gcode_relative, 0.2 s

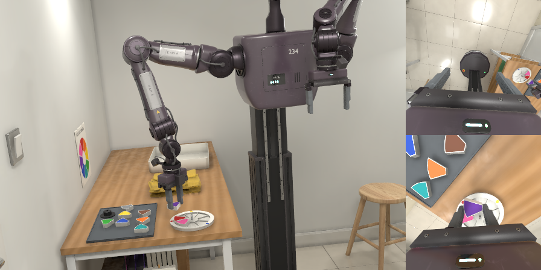R 153 -443 70, 0 0 -100, -68 73 0, 43. L 372 55 402, 0 0 -100, 0 -100 0, 110. Base. Camera 1740 -552 678, -96 14 -22, 16 98 -8

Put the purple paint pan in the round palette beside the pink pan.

T1 G91 G1 X25.5 Y18.0 Z-0.3 A0.0 B0.1 C13.9 S41.1
